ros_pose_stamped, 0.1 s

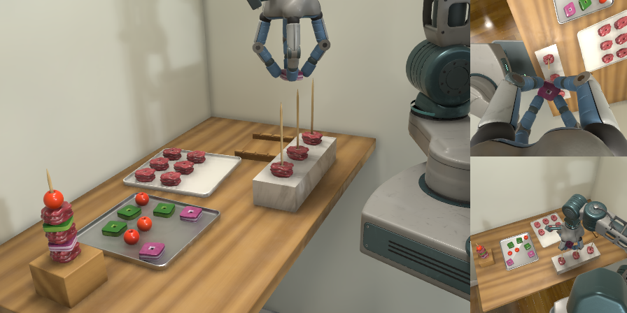R 366 108 269, 1 1 -100, 71 -70 0, 35, tips 0 -26 158, 27 0 157, 0 27 158, -28 0 157. Base. Camera -252 828 507, 68 -62 -40, -69 -72 -5
pose: {position: {x: 0.3663, y: 0.1085, z: 0.2689}, orientation: {x: -0.922, y: -0.386, z: -0.004, w: 0.002}}
gripper: {position: 0.0345}
thumb: {thumb_x: 0.0000, thumb_y: -0.0260, thumb_z: 0.1576}
index: {index_x: 0.0266, index_y: 0.0000, index_z: 0.1568}
middle: {middle_x: 0.0000, middle_y: 0.0275, middle_z: 0.1577}
ring: {ring_x: -0.0276, ring_y: 0.0000, ring_z: 0.1575}
base: {forward: 0.0000, left: 0.0000, turn_left: 0.000}

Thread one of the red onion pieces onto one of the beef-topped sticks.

pose: {position: {x: 0.3668, y: 0.1088, z: 0.2690}, orientation: {x: -0.923, y: -0.386, z: -0.001, w: 0.001}}
gripper: {position: 0.0197}
thumb: {thumb_x: 0.0000, thumb_y: -0.0218, thumb_z: 0.1560}
index: {index_x: 0.0223, index_y: 0.0000, index_z: 0.1550}
middle: {middle_x: 0.0000, middle_y: 0.0204, middle_z: 0.1551}
ring: {ring_x: -0.0209, ring_y: 0.0000, ring_z: 0.1552}
base: {forward: 0.0003, left: 0.0000, turn_left: 0.000}
